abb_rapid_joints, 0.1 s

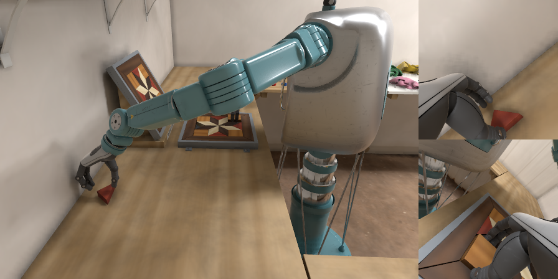R joints 61 22 -70 92 88 -75 -61, 389 -9 43, -1 1 -100, -50 86 1, 52, tips 15 13 124, 21 80 125, 4 80 125. L joints 61 81 -78 76 61 -35 48, 474 635 44, 0 0 -100, -83 -56 0, 50, tips 15 -15 125, 21 -79 125, 4 -80 125. Torso joints 298. Base. Camera -129 998 519, 48 -74 -47, -84 -54 0
T_ROB_R: MoveAbsJ [60.6,21.8,-69.8,91.6,88.4,-75.3,-61.1], vmax, fine, tool0;
T_ROB_R: g_MoveTo 52.3;
T_ROB_R: Set_thumb [14.6,13.0,124.3];
T_ROB_R: Set_index [21.2,80.1,125.4];
T_ROB_R: Set_middle [4.0,80.5,124.9];
T_ROB_L: MoveAbsJ [61.2,80.9,-78.4,75.6,61.5,-35.3,47.9], vmax, fine, tool0;
T_ROB_L: g_MoveTo 49.5;
T_ROB_L: Set_thumb [15.2,-14.8,124.5];
T_ROB_L: Set_index [21.3,-79.1,125.4];
T_ROB_L: Set_middle [4.1,-79.5,125.2];
Set_torso [298.1];
Set_base [0.0,0.0,0.0];

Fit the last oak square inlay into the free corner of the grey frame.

T_ROB_R: MoveAbsJ [60.6,21.8,-69.8,91.3,88.5,-75.3,-61.2], vmax, fine, tool0;
T_ROB_R: g_MoveTo 37.9;
T_ROB_R: Set_thumb [14.6,24.9,123.3];
T_ROB_R: Set_index [21.2,72.1,124.4];
T_ROB_R: Set_middle [4.0,76.5,124.9];
T_ROB_L: g_MoveTo 49.9;
T_ROB_L: Set_thumb [15.4,-14.5,124.5];
T_ROB_L: Set_index [21.2,-79.3,125.4];
T_ROB_L: Set_middle [4.1,-80.1,125.2];
Set_base [0.1,-0.1,0.0];
